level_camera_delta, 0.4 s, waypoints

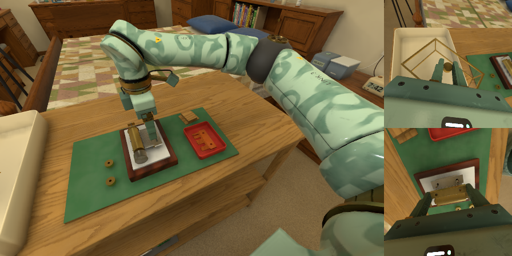R -126 315 327, 0 100 0, 43 0 -90, 83. L -522 232 156, -7 57 82, 100 0 8, 21. Base. Head -31 45. Camera 1226, 0 71 71, 100 0 0

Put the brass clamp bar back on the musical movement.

R498503500500500500491 L500499500500500500479 B500500500
